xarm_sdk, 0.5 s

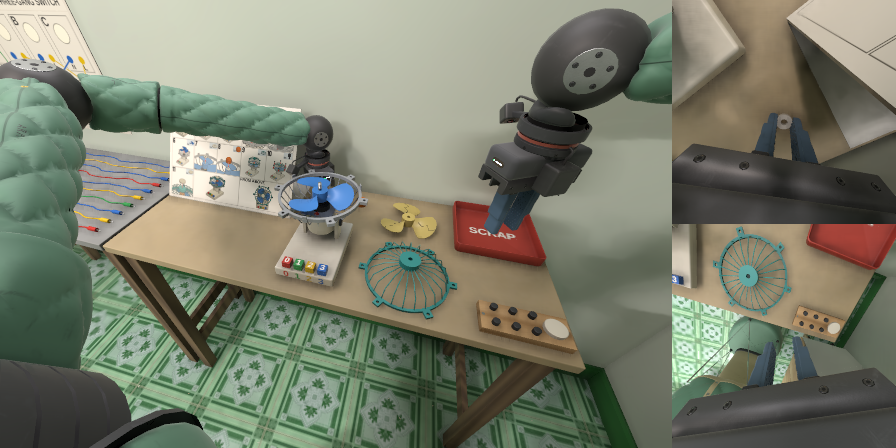R 521 -90 243, 0 0 -100, 58 -81 0, 25. L 763 325 19, 0 0 -100, 65 76 0, 19. Camera 140 31 509, 71 27 -65, 36 -93 0
right.set_servo_cartesian([521.3, -90.2, 243.2, 179.9, 0.2, 35.4])
right.set_gripper_position(191)
left.set_servo_cartesian([763.2, 324.7, 19.1, -179.9, 0.1, 139.4])
left.set_gripper_position(149)

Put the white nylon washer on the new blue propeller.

right.set_servo_cartesian([599.0, -9.7, 191.8, 179.7, 0.0, 51.2])
right.set_gripper_position(322)
left.set_servo_cartesian([760.8, 323.5, 132.6, -179.9, 0.1, 139.4])
left.set_gripper_position(1)
